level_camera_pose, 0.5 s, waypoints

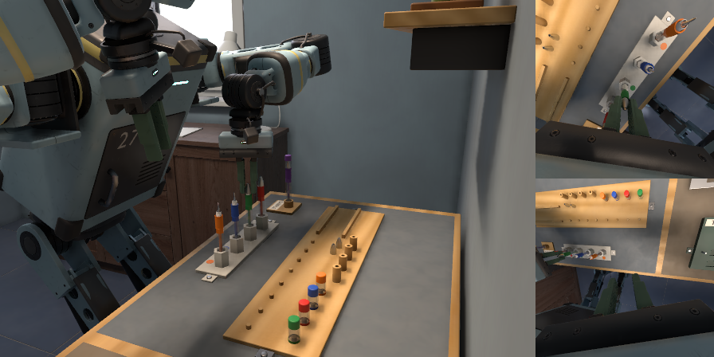R -160 132 593, 10 97 22, -15 24 -96, 26. L -50 292 881, 0 100 0, -100 0 6, 13. Base. Camera 414, -1 30 96, 100 2 0
R460533398510597522485524404026 L488573470500600500400500506013 B500500500

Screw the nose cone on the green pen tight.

R460533398510597523484524404026 L487573470500600500433500575000
